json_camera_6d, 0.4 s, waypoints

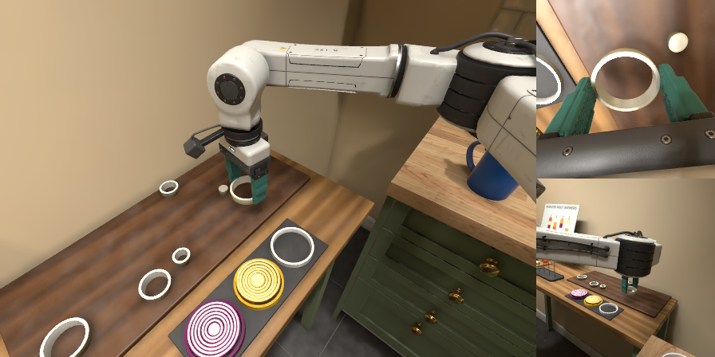R -44 14 545, 0 72 70, -65 -53 54, 70. Base. Camera 459, 0 -72 -69
{"arm": {"position": [-0.044, 0.014, 0.545], "rotation": [-0.757, 0.453, -0.470, -0.653, -0.527, 0.544], "gripper": 0.070}, "base": [0.000, 0.000, 0.000]}

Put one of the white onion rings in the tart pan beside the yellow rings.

{"arm": {"position": [0.016, 0.063, 0.494], "rotation": [-0.755, 0.453, -0.474, -0.656, -0.521, 0.546], "gripper": 0.068}, "base": [0.000, 0.000, -0.001]}
